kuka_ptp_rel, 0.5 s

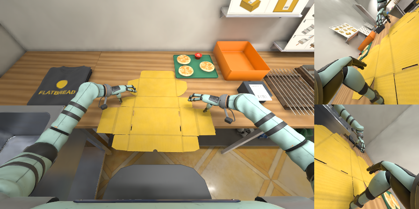R joints 17 52 -26 100 108 -46 -41, 459 -208 893, 21 34 -92, 47 79 40, 81, tips 13 -10 103, 18 89 104, 3 90 105. L joints 28 32 -19 82 93 -60 -35, 537 162 872, 21 -27 -94, -49 80 -34, 81, tips 13 10 103, 18 -89 104, 3 -90 105. Torso joints 308. Base. Head 0 52. Camera 100 0 1426, 56 0 -83, 0 -100 0

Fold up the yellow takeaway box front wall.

R: PTP_REL {A1 -29.85, A2 1.37, A3 17.24, A4 11.85, A5 19.26, A6 -5.71, A7 -23.86}
L: PTP_REL {A1 18.08, A2 -6.06, A3 -12.08, A4 -20.99, A5 10.33, A6 -22.34, A7 -9.25}
